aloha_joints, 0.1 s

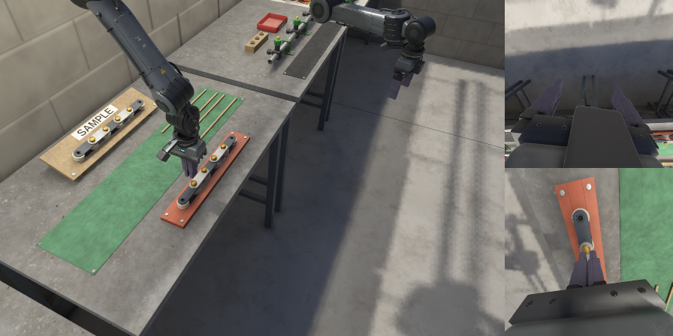R joints 1 84 -57 101 -35 -15 -9, 212 -512 949, 0 0 -100, -96 -27 0, 6. L joints 17 -2 -7 84 0 -101 7, 526 186 1041, 0 0 -100, 0 -100 0, 94. Torso joints 684. Base. Camera 831 -975 1726, -45 54 -71, 76 65 2
[0.295, -0.036, -0.119, 1.466, 0.001, -1.763, 0.124, 1.00, 0.018, 1.469, -1.003, 1.768, -0.608, -0.270, -0.155, 0.07, 0.684, 0.000, 0.000, 0.000]

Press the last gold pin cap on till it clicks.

[0.294, -0.036, -0.119, 1.465, 0.001, -1.761, 0.124, 1.00, -0.026, 1.628, -1.027, 1.935, -0.538, -0.262, -0.085, 0.43, 0.684, 0.000, 0.000, 0.000]
